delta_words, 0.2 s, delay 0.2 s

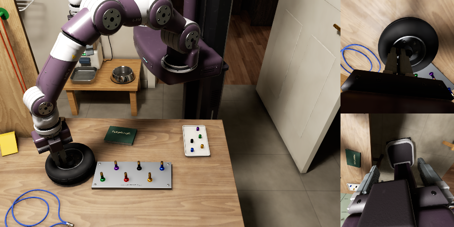R -295 510 973, 0 100 0, -36 0 93, 94. L -322 687 581, 0 100 0, 85 0 53, 9. Base. Camera 747, 1 65 76, 100 -2 0

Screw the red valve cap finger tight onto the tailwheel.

R right 0 L up 1 near 1 tipaway 0 open 15 B500500500
